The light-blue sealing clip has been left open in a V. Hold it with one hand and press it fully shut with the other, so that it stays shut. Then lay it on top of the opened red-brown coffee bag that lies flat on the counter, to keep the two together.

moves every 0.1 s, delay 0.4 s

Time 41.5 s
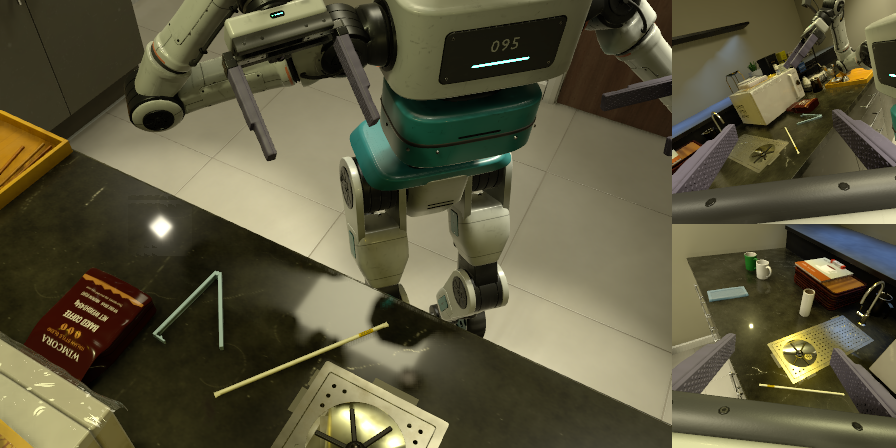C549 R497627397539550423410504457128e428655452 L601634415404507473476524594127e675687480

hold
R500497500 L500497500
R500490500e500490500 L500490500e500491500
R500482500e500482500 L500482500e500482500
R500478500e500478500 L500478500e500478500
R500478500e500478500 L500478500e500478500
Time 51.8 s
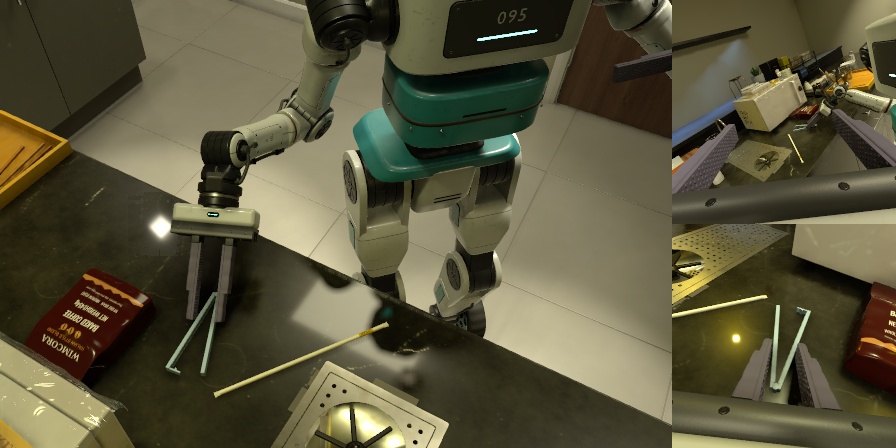C549 R451705381491557418401500511032e487699496 L601622415404507473476524594127e675675480

R500500500500500500495
hold
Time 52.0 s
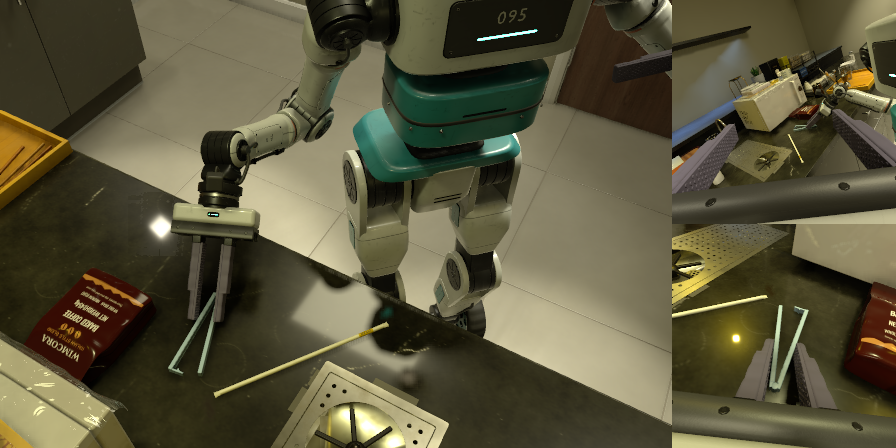C549 R451705381491557418401500511028e487699497 L601622415404507473476524594127e675675480

R501500501500500500495
hold
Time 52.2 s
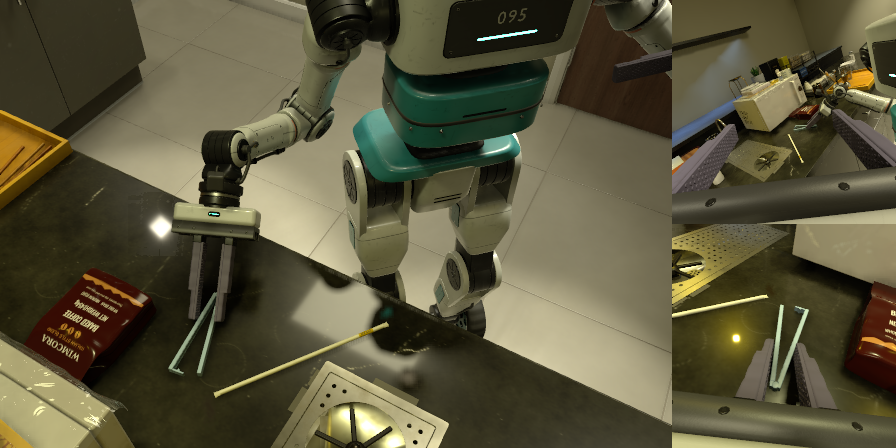C549 R451705381491557418401500511028e487699497 L601622415404507473476524594127e675675480

R501500500
R501500500
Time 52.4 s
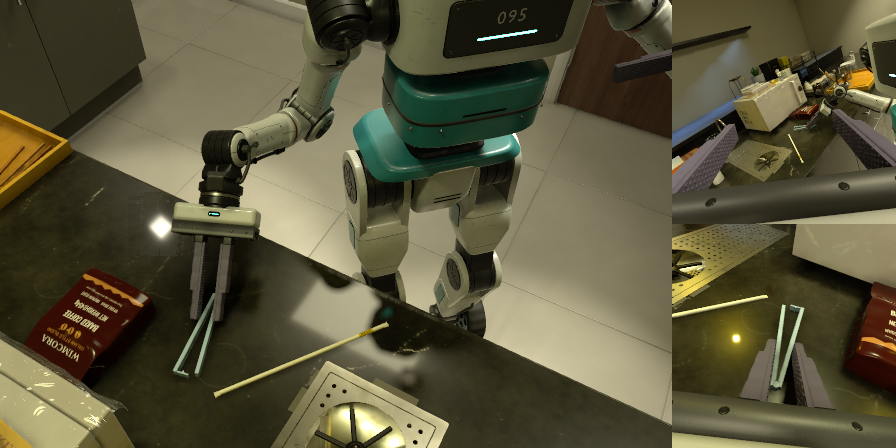C549 R451705381491557418401500511023e487699497 L601622415404507473476524594127e675675480

hold
hold
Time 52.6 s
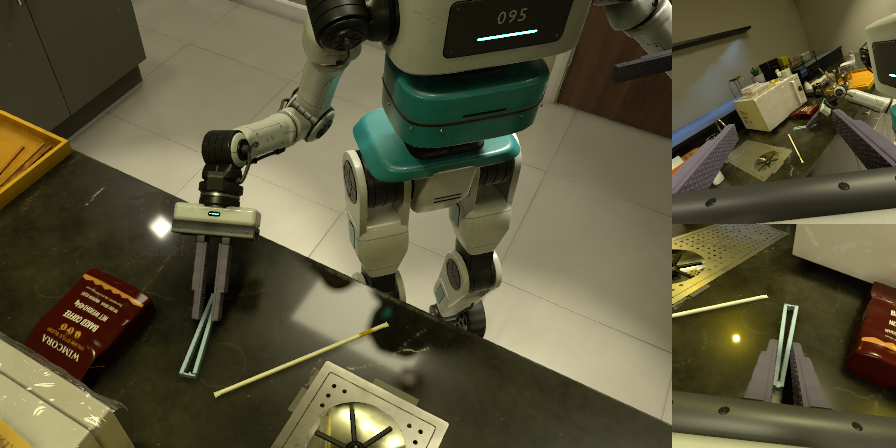C549 R451705381491557418401500511018e487699497 L601622415404507473476524594127e675675480

R501500507
R503500515500500500497
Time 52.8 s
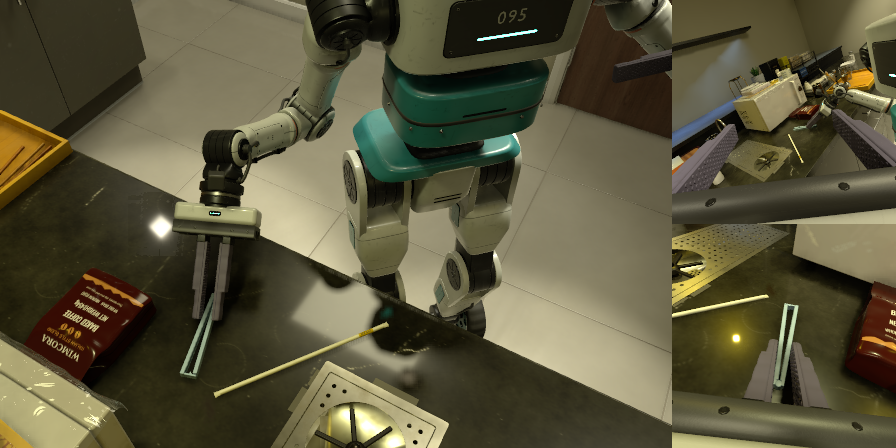C549 R451705381491557418401500511018e488699497 L601622415404507473476524594127e675675480

R504500518
R503500516
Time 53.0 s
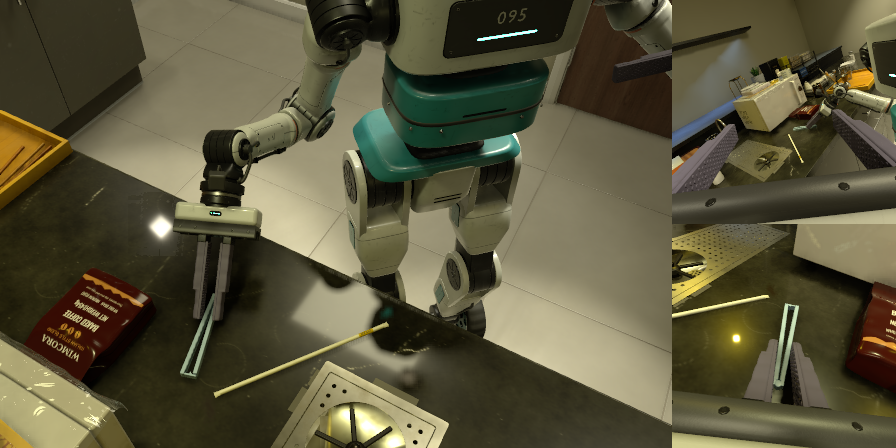C549 R452705381491557418401500511018e488699497 L601622415404507473476524594127e675675480

R501500509
R500500503500500500497
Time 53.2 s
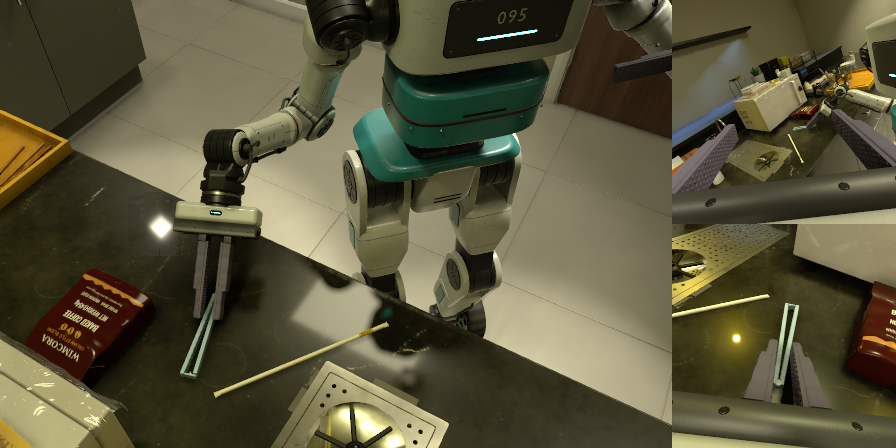C549 R452705383491557418401500511018e489698500 L601622414404507473476524594127e675675480

R500500500
R500500500500500500497
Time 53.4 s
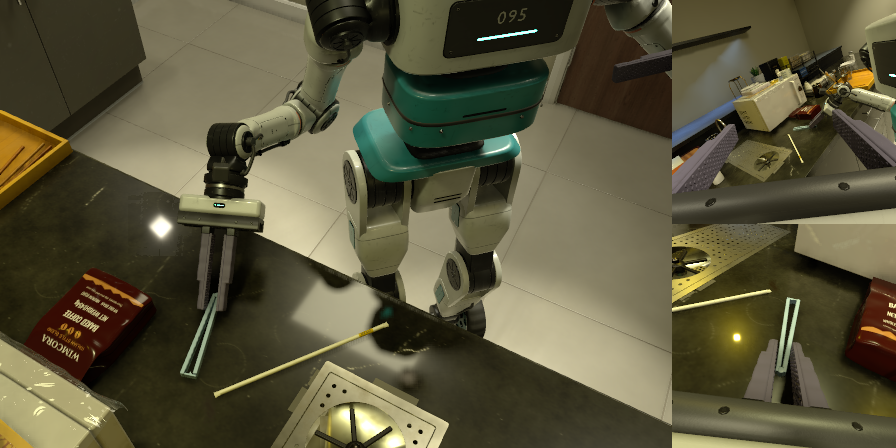C549 R453705388491557418401500511015e491696504 L601622415404507473476524594127e675675480

hold
hold
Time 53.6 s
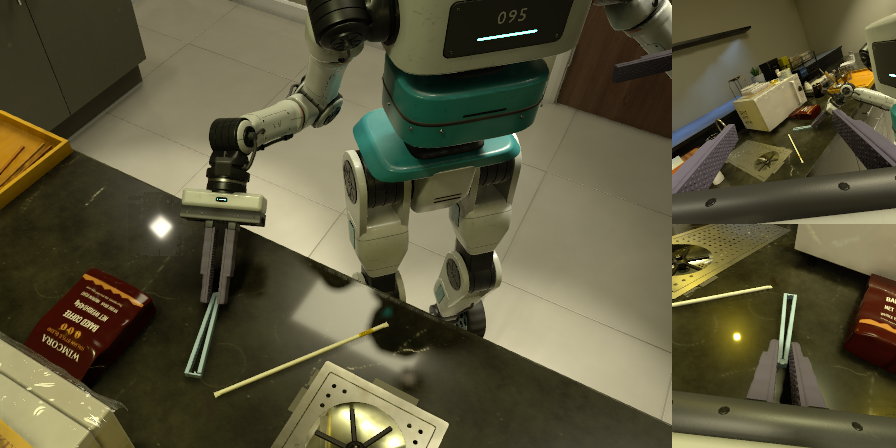C549 R453705389491557418401500511013e491696505 L601622415404507473476524594127e675675480

R494491496 L494504495499501498460
R489481492500499501500 L486509490498501496460
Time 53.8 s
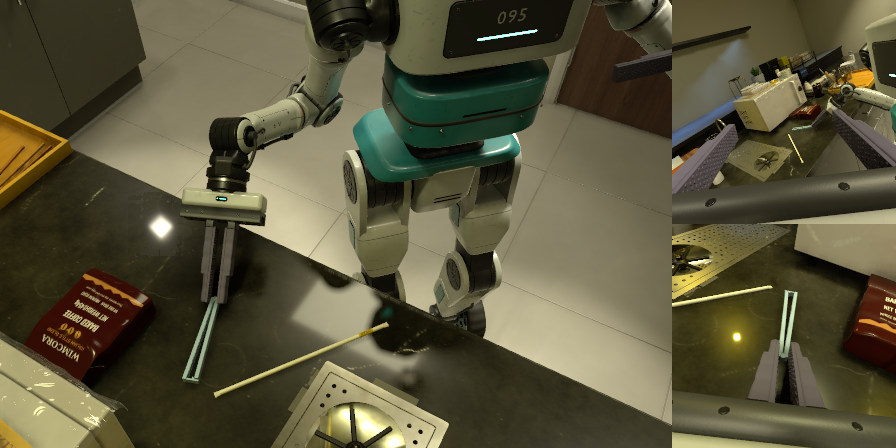C549 R453705389491557418401500511013e492696505 L601622415404507473476524594127e675675480

R488473491500496502500 L478514485497502494460
R491468493499492503500 L474517482497502493460
R500470495498488505500 L472519479497502492460
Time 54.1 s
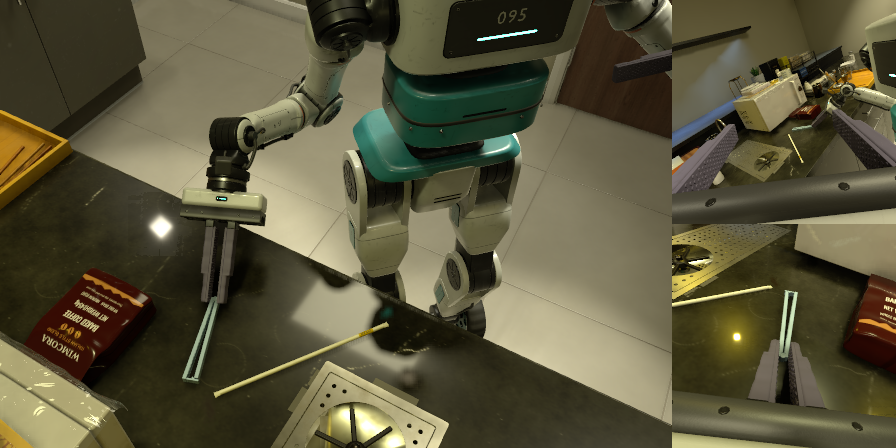C549 R452704388491557418401500511013e490696504 L600623414404508474477524594127e675674479

R509475497497484507500 L471520479496503491472
R516479496496483508500 L471520479496503491500
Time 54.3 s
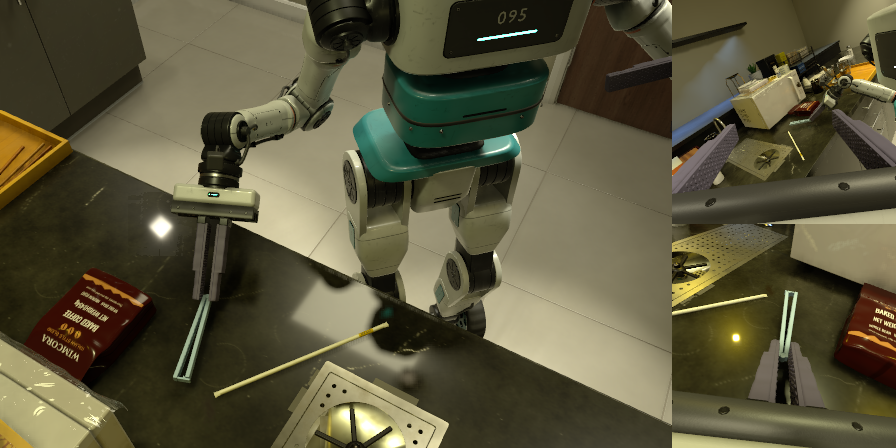C549 R449698386493557418400499508013e482696501 L595626411404512475479528594104e673674475

R521483493497483508500 L471520478496502491500
R525487492497482507500 L471520478496502491500
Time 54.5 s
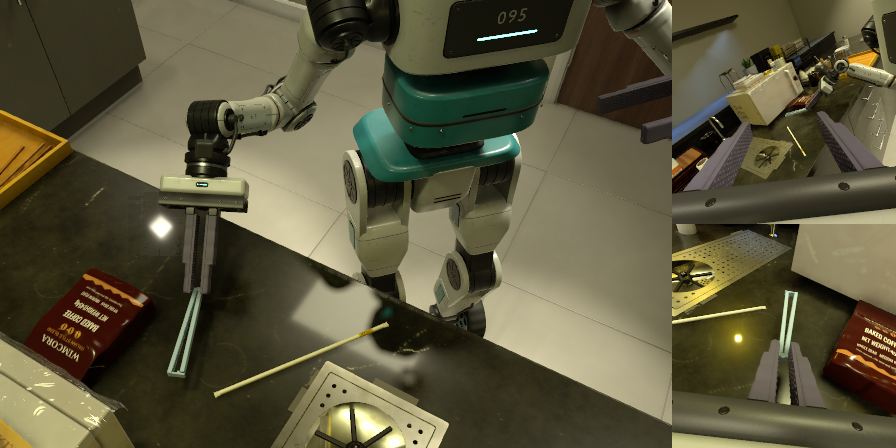C549 R449691385498556417400495499013e475694499 L589630406404517477483531594066e671673470

R527491492497482507500 L471520478496502492500
R529494492497483507500 L472520479496502492500
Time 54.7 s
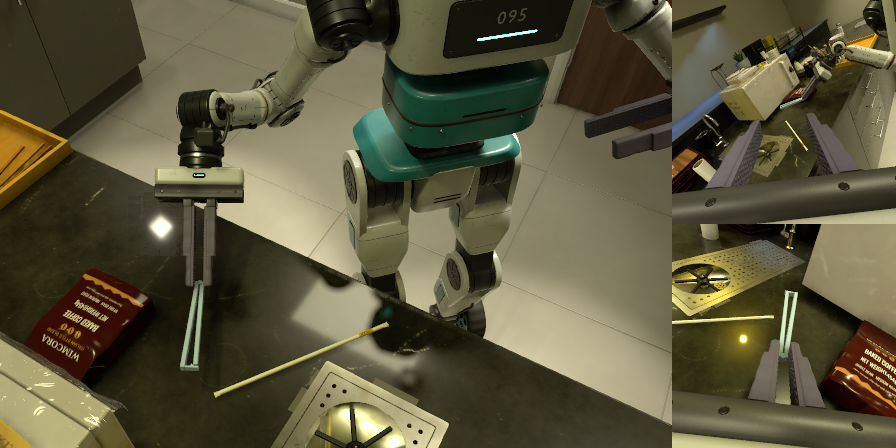C549 R452686384505554416402489487013e470692500 L583634401405522479487535593059e668672464

R530495493497483507500e491499491 L472519479496502491500
R531495494496482507500 L471519478496502491500
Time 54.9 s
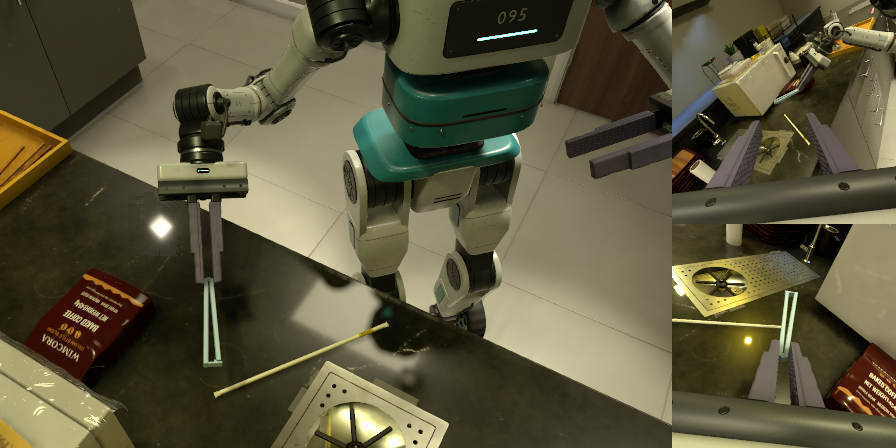C549 R459683382516552416406482471013e466690499 L574640395407530480493539592059e665671459

R531495495497482507500 L471519478496502492500
R532494496497483508500 L472519478496502492500
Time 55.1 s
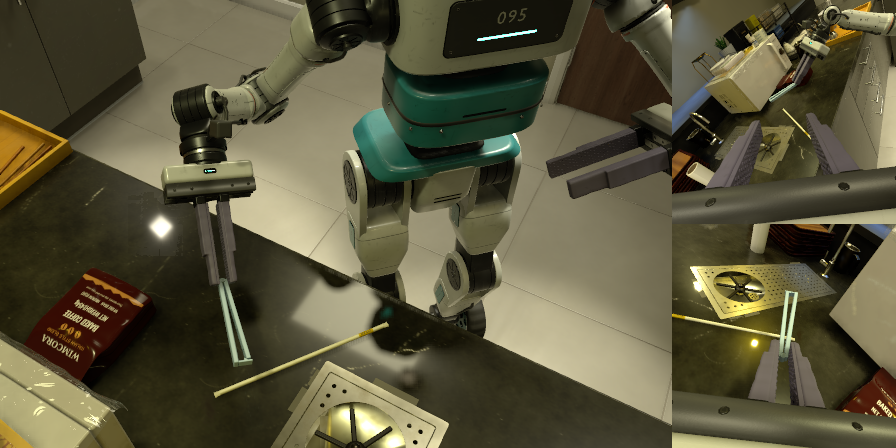C549 R464682381522552417410477462013e463689497 L570643392408533481496541591059e661669454

R532494496497483508500 L472519478496502491500
R531495496497483507500 L472520479496503491500
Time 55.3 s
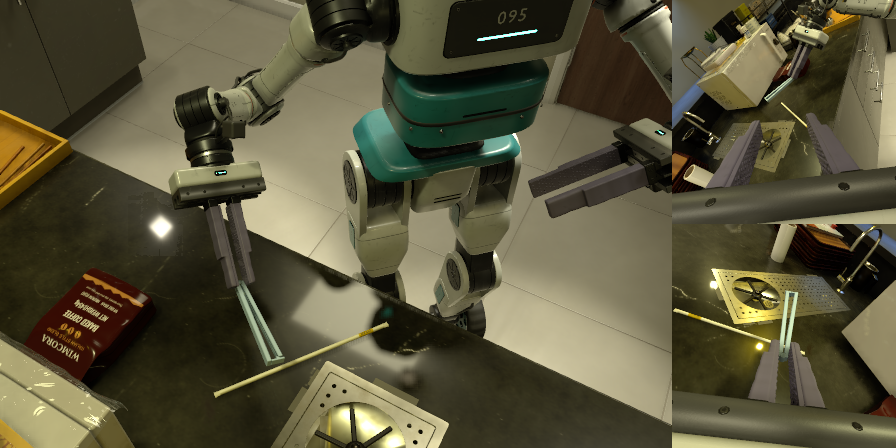C549 R473681379532551420420470448013e461689495 L562648386410540482502545589059e657667449

R529495496497482507500 L471520479496503492500e472491483
R527495495497482507500 L471521480496502492500
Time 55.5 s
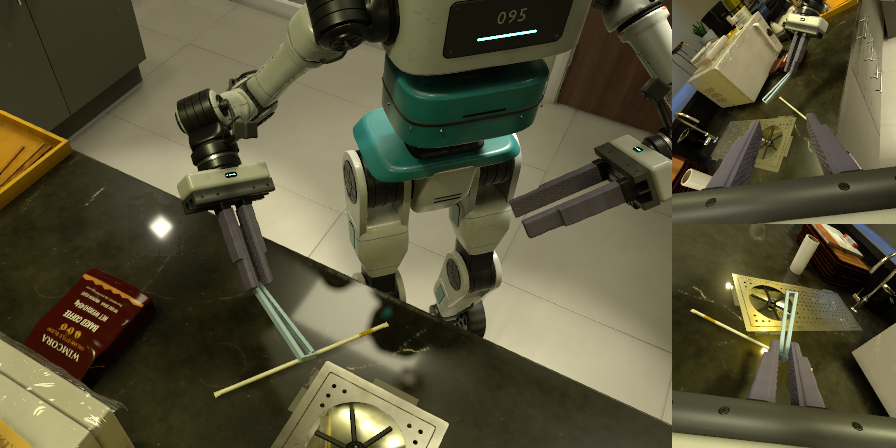C549 R480679378539552424429464439013e458688492 L555653381413546483507547588059e652665444

R525496494497483507500 L471522482496502491500
R523496494497484507500 L472522485496502492500
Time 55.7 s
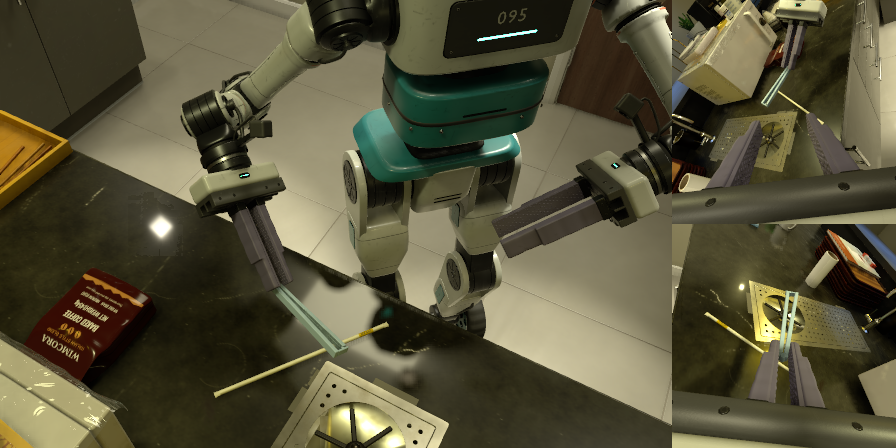C549 R485679378544552427437460433013e455686489 L551656377415550483511548587059e646662440

R521496495498485506500 L474521488496502493500
R516496496498489504500 L480518492497501494500
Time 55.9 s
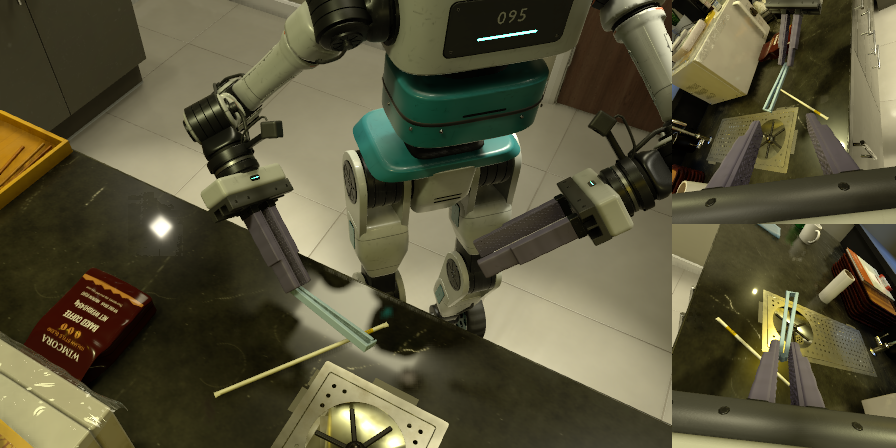C549 R491678377551553432449455426013e451684484 L544661373418554484516550585059e640660436

R511498497498493503500 L486513495498501496500
R506499499499496502500 L493507498498500498500
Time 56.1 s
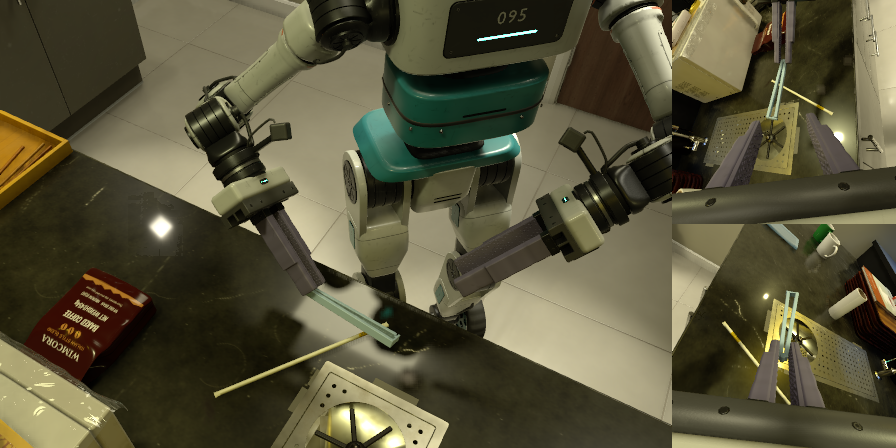C549 R497677375557555439464450421013e447682478 L536667369422560484522551583059e634657433

hold
hold
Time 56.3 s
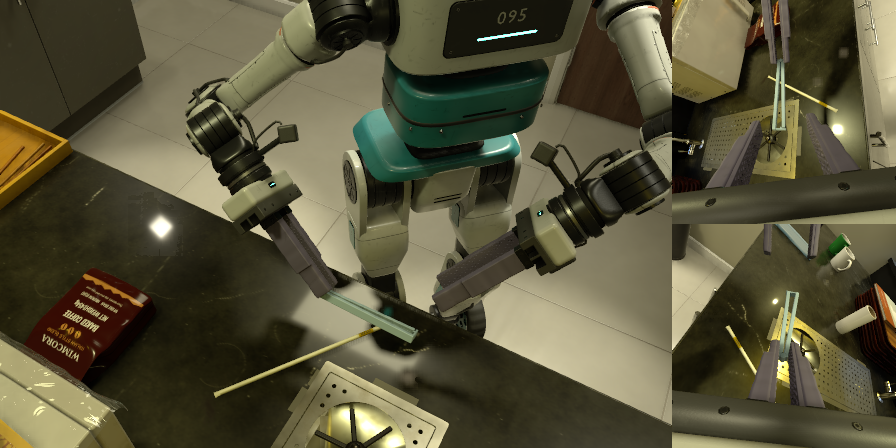C549 R500676374560556443472448419013e445680474 L532671367424563484525552582059e629656432

hold
L491508497
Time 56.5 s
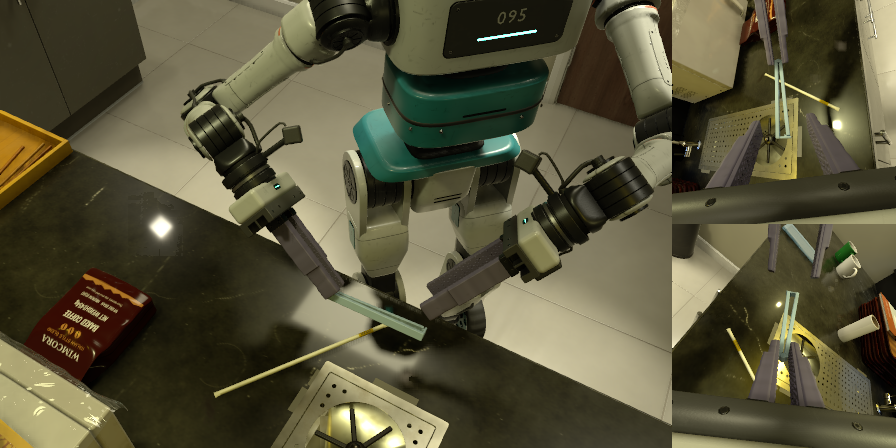C549 R501676374560557444475447419013e444679472 L531672367425564483526553581059e628656431

L481516495500500500490
L477519495
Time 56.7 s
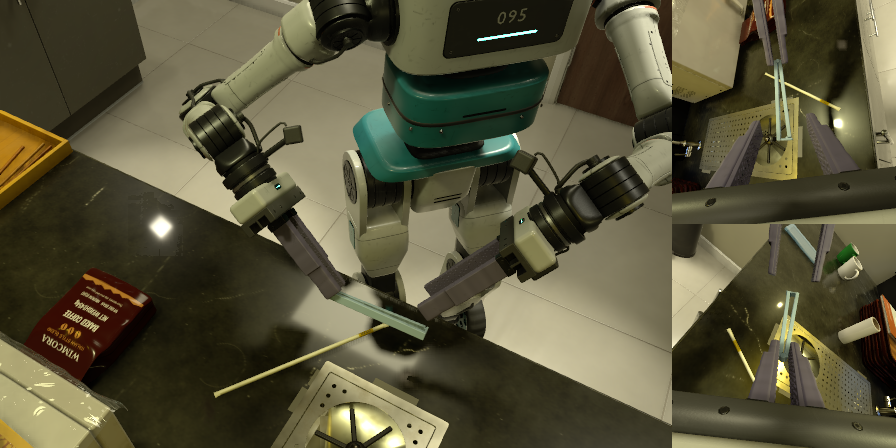C549 R501676374560557444475447419013e444679472 L531672367425564483526553581059e628656431

L479517496500500500476
L485513497
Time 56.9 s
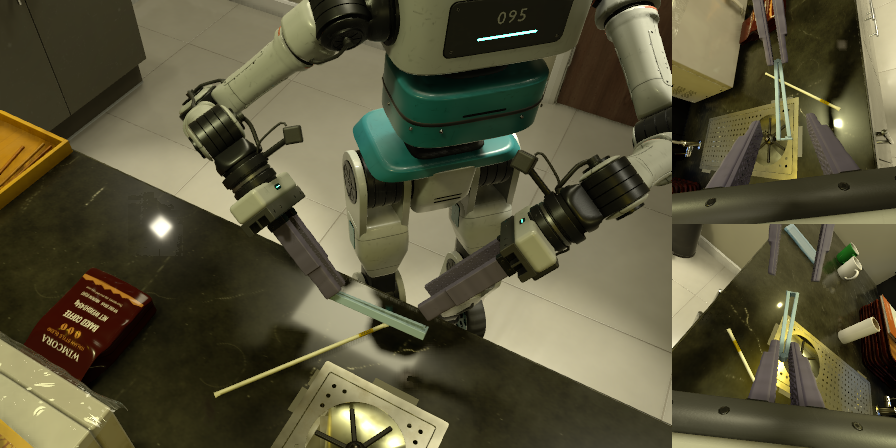C549 R501676374560557444474447419013e444679472 L530673366425564483526553581059e627656431

L491508498
L496504499
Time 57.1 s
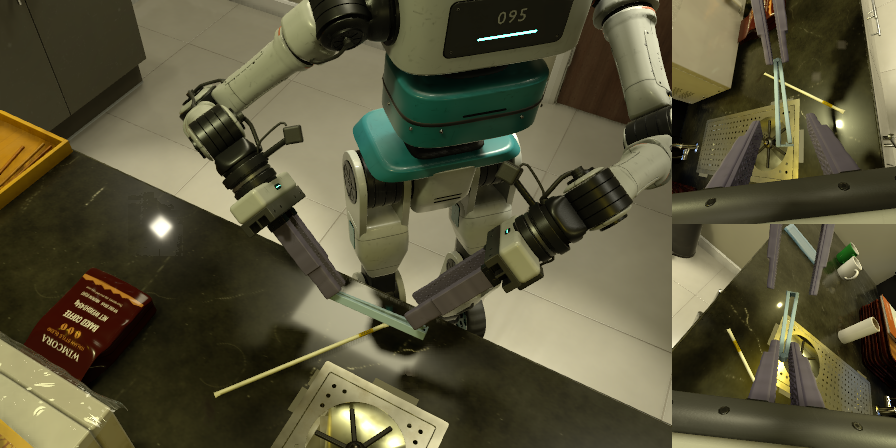C549 R501676374560557444474447419013e444679472 L525677365425564483526553581059e622656431

hold
hold
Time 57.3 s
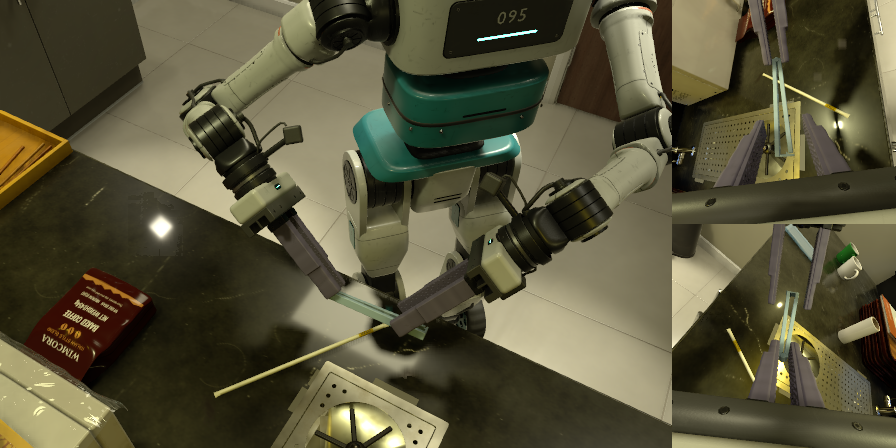C549 R501676374560557444474447419013e444679472 L521681364425564483526553581035e619657431

L500499500500500500473
hold
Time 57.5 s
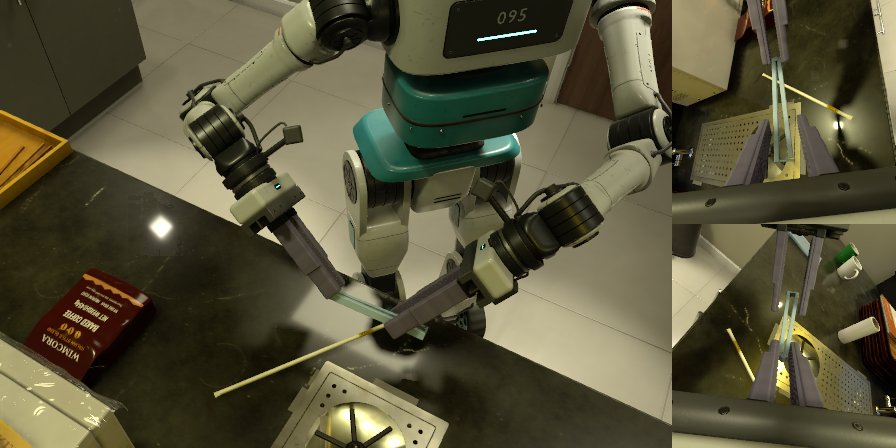C549 R501676374560557444474447419013e444679472 L520681364425564483526553581035e618657431

hold
L500500500
hold
R500500500500500500497
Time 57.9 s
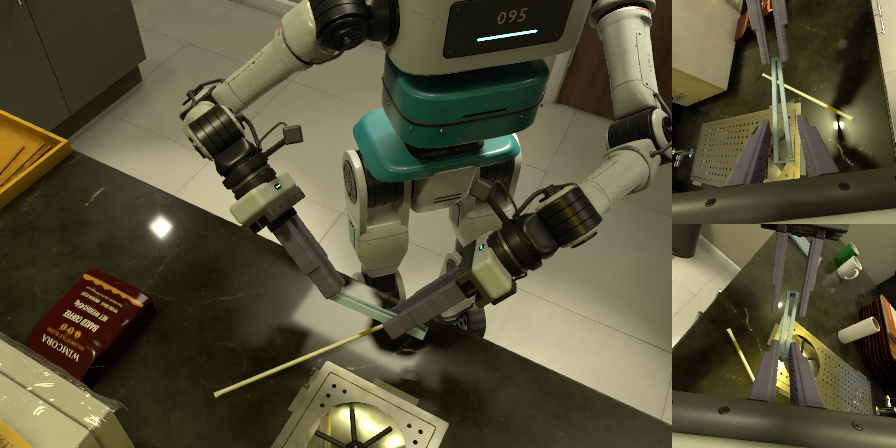C549 R501676374560557444474447419013e444679472 L520681364425564483526553581035e618657431

hold
L500500500500500500495
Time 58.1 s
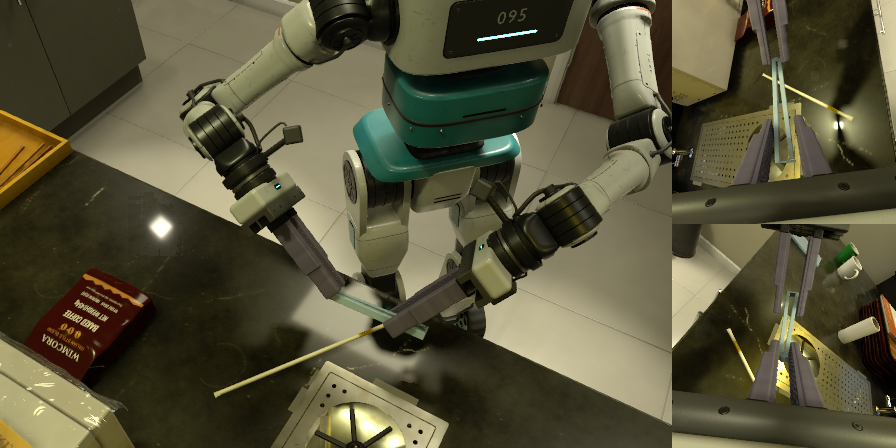C549 R501676374560557444474447419013e444679472 L520681364425564483526553581013e618657431

hold
hold
hold
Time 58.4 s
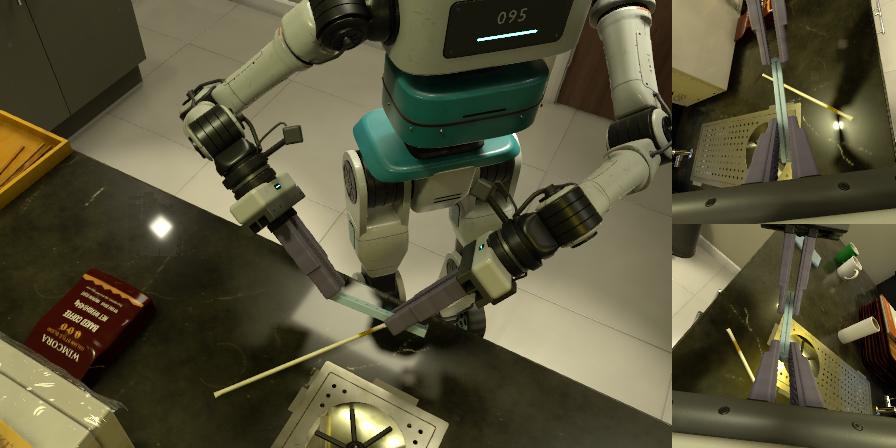C549 R501676374560557444474447419013e444679472 L520681364425564483526553581012e618657431

hold
L500500500500500500537
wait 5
L506495501500500500530
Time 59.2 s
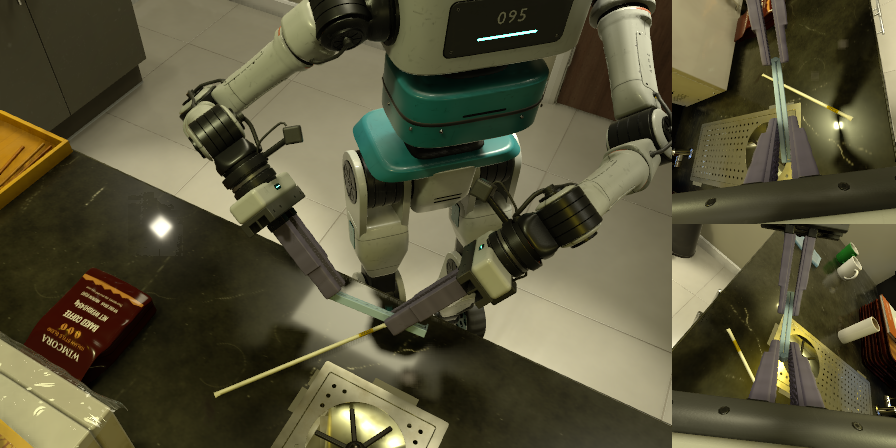C549 R501676374560557444474447419013e444679472 L520681364425564483526553581022e618657431

L516487503
R496500500500502499500 L525479505
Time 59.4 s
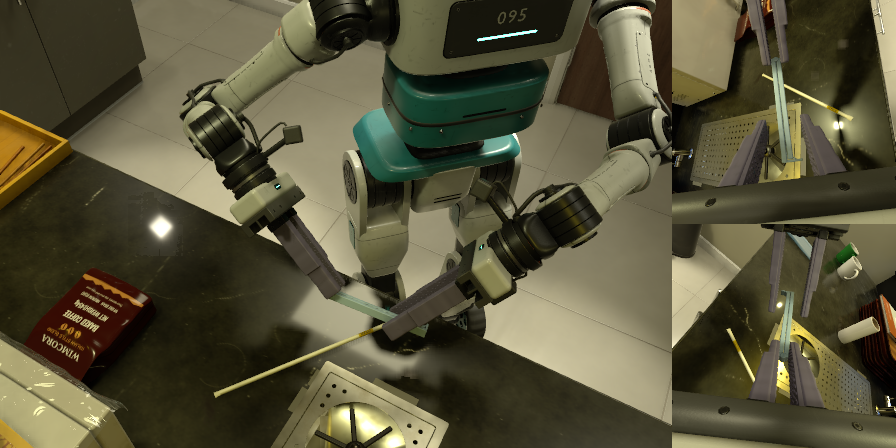C549 R501676374560557444474447419013e444679472 L520681364425564483526553581049e618657431

R489500502501505497500 L531474507e524498501
R481500504501510496500 L532472508
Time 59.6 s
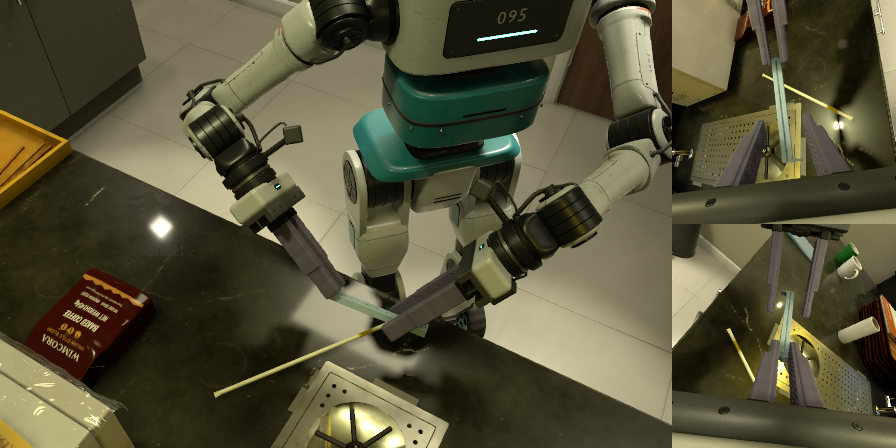C549 R501676374560557444474447419013e444679472 L520681364425564483526553581059e619657431

R473501505502514495500 L531473507
R468501505502516494500 L526477506
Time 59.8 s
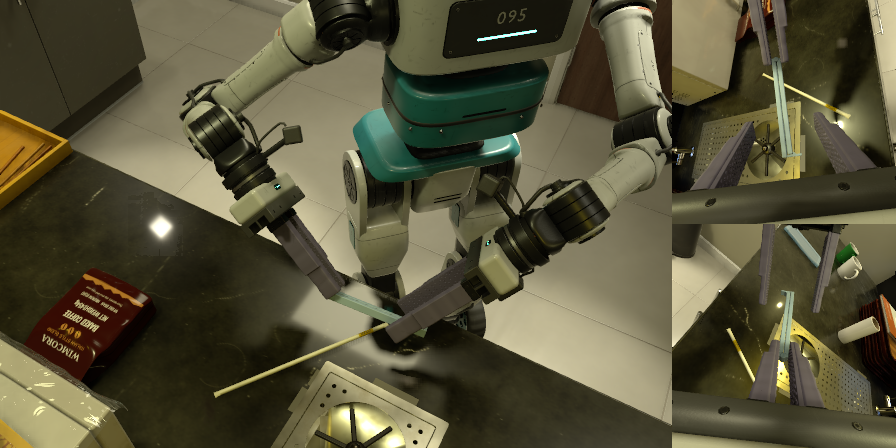C549 R501676374560556443473448419013e444679473 L526676365425564483526553581079e624656431

R466502506502517493500 L519484504
R465502506502517493500 L511491503
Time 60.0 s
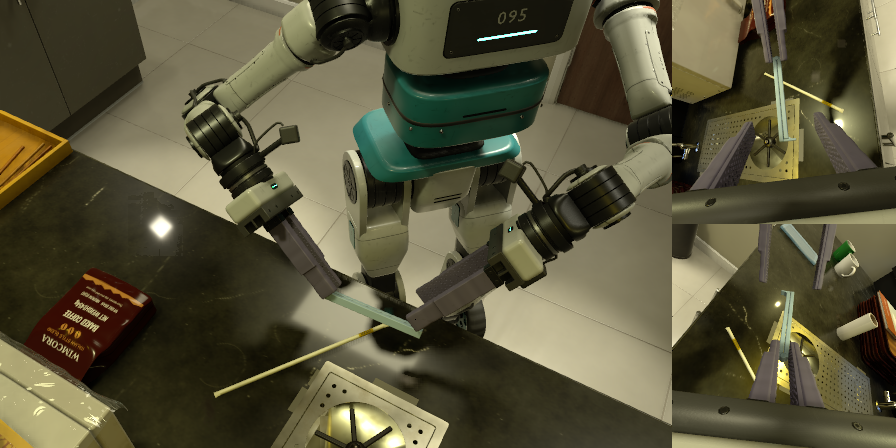C549 R498676375559555441468449420013e446681477 L532671367425564483526553581079e629656432

R465502506503517493500 L505496501
R465502506503517493500
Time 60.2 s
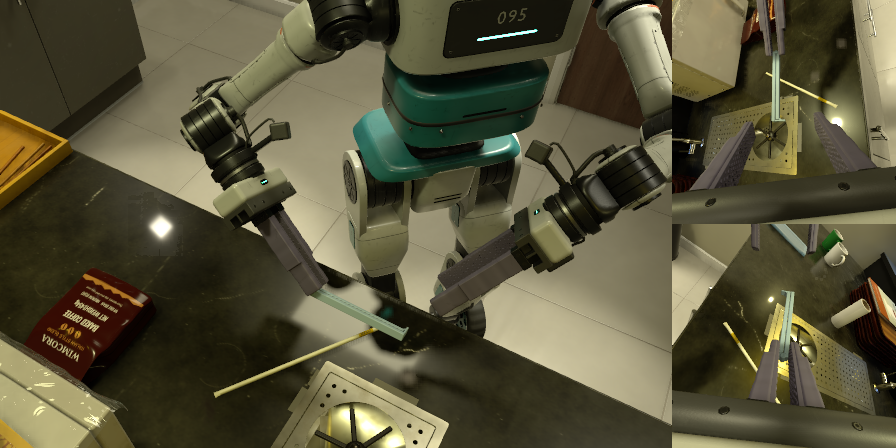C549 R491676376554554435457452424013e449683482 L538665368425564482526553581079e634654432

R465502506502517493500
R465502507502517493500 L499500500
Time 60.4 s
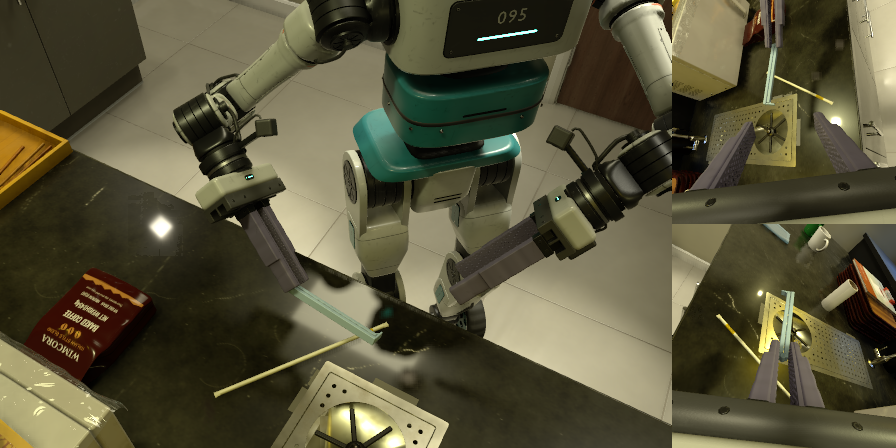C549 R482676377547552428442456431013e453685487 L542662369425564483526553581079e636653432

R464502507502518493500
R464502507503518493500
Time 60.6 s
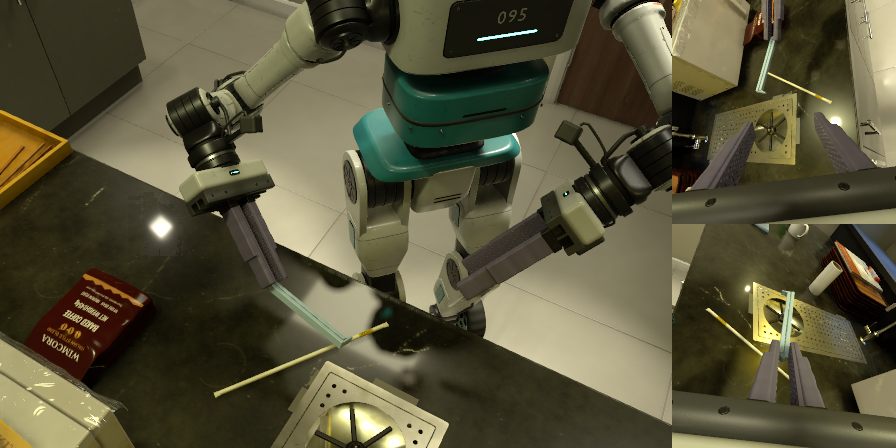C549 R474677379540551424431462438013e455686491 L543662369425564483526553581079e636653432

R465503507503517493500
R465503508502517493500
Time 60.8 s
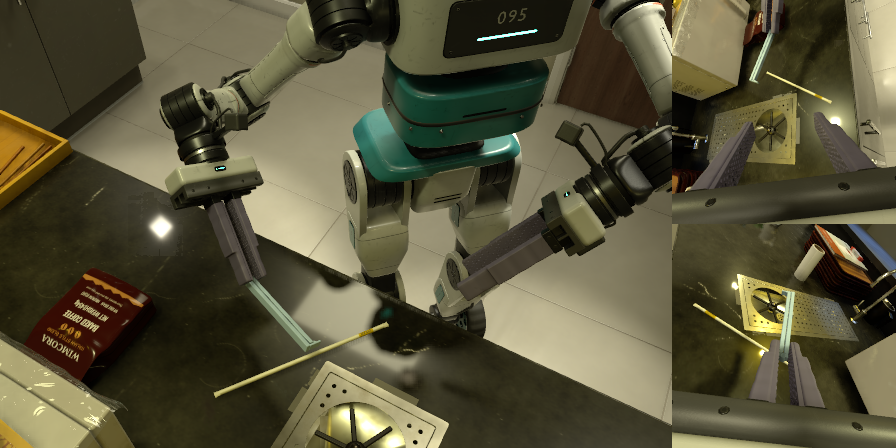C549 R468677380535550421424465445013e458687494 L543662369425564483526553581079e636653432

R464503508502517493500
R464502508503517493500
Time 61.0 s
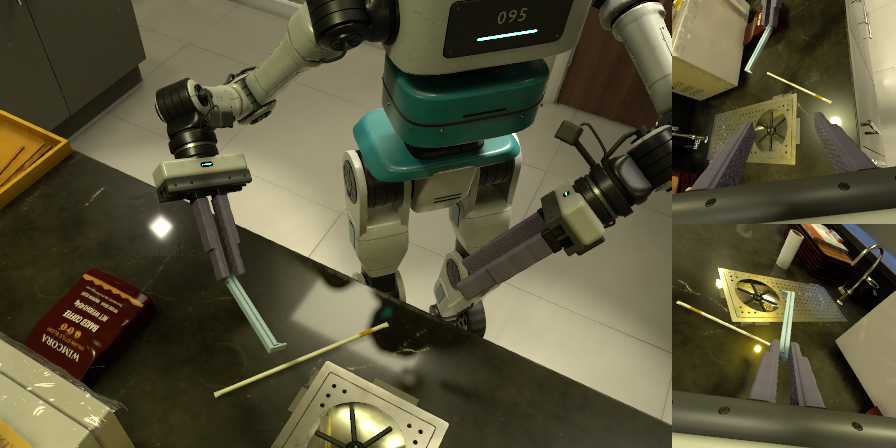C549 R458678382524550417414472458013e460688496 L542662369425564483526553581079e636653432

R464503508503518493500
R464503509502518494500
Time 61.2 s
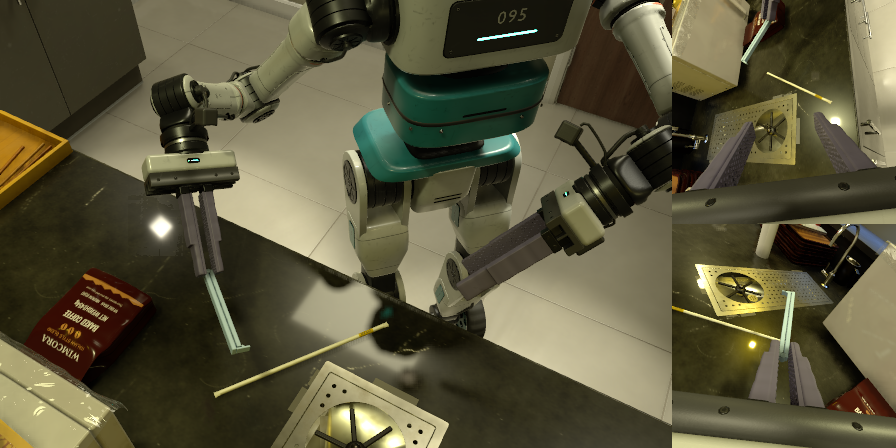C549 R452678383518551416409476466013e462688498 L542662369425564483526553581079e636653432

R465502509502517493500
R465503509502517493500e499502494
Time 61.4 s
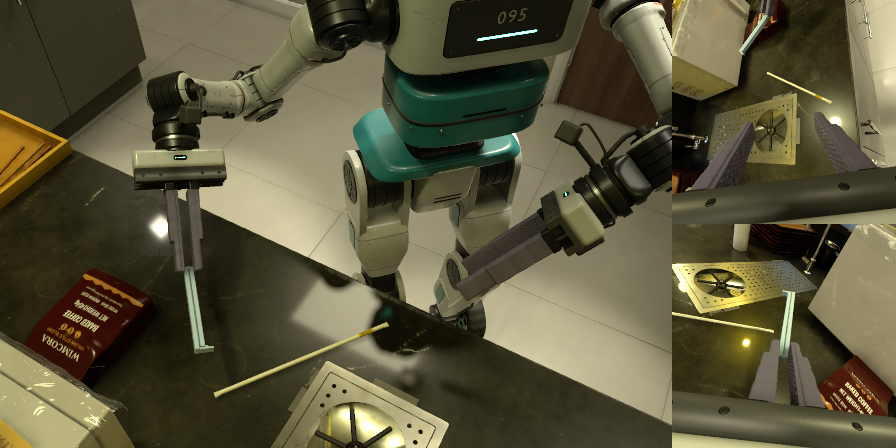C549 R443679385508552415403484481013e462688498 L542662369425564483526553581079e636653432

R464505509502517494500
R467511508502514495500
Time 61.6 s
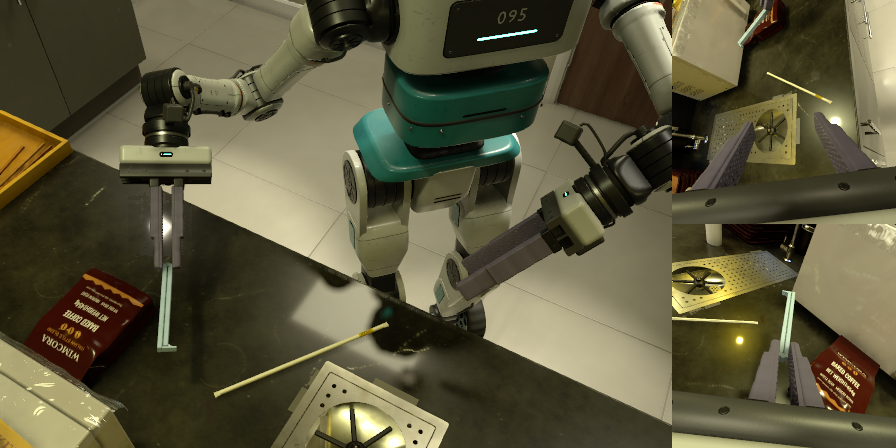C549 R435680387499553415401489494013e463688498 L542662369425564483526553581079e636653432

R473519507501509497500
R481523505501504499500
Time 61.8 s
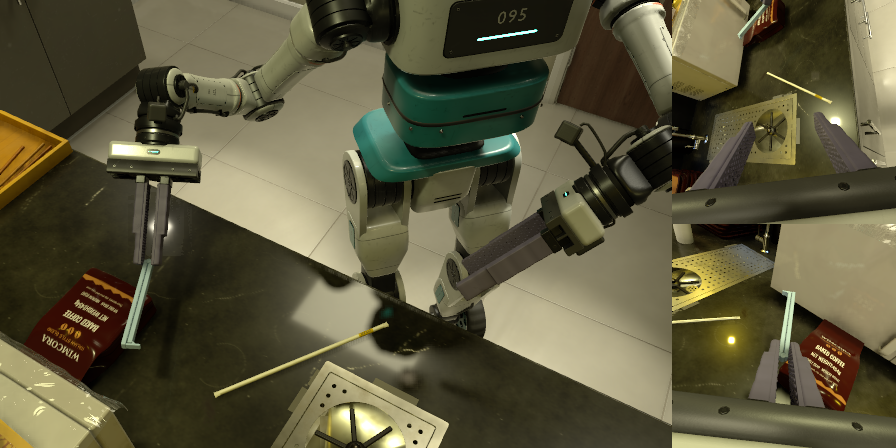C549 R429680389493554416400493504013e462689497 L542662369425564483526553581079e636653432

R491521503
R498515501500500500500
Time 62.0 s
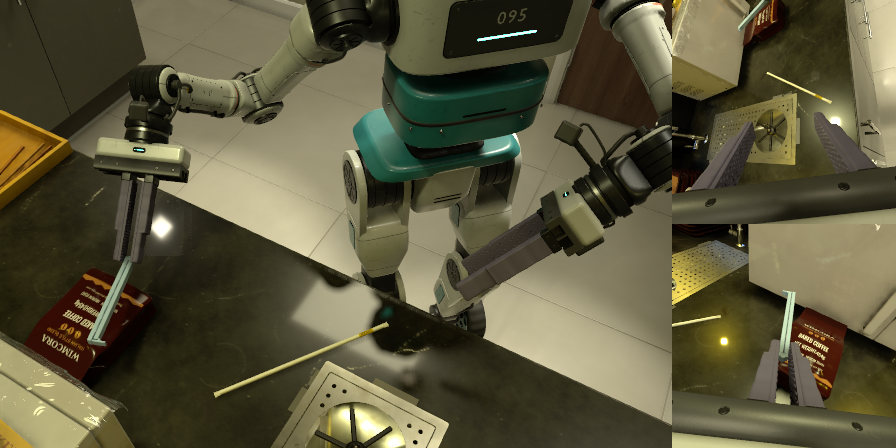C549 R419682391485556419402499518013e462689496 L542662369425564483526553581079e636653432

R500509500
R500505500
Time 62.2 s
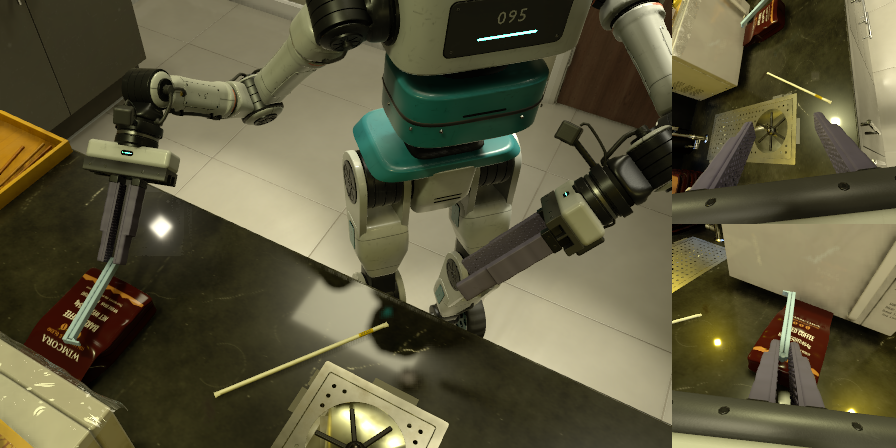C549 R415687392482557420402500521013e464690497 L542662369425564483526553581079e636653432

hold
hold
